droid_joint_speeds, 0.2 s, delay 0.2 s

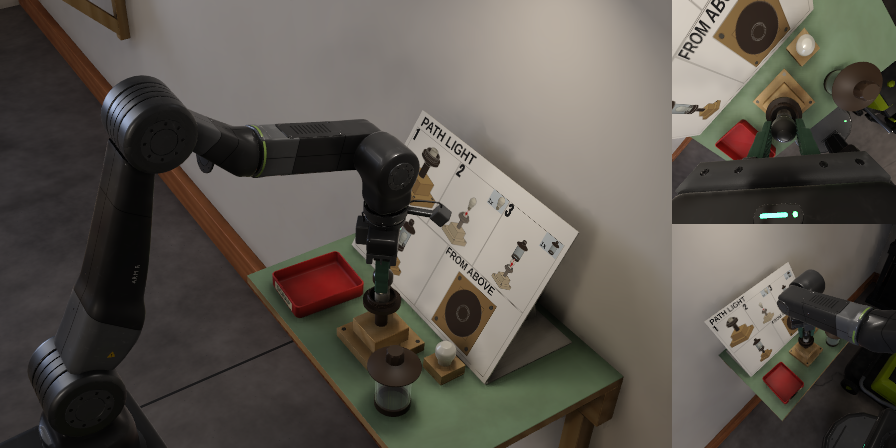R joints 4 29 76 0 75 -141, 556 -101 153, 0 0 -100, -68 -73 0, 33. Torso joints 401. Camera -167 -991 1167, 45 64 -62, 82 -58 0

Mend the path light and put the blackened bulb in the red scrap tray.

[0.00, 0.01, -0.01, 0.00, 0.01, -0.20, 0.78, 0.000]
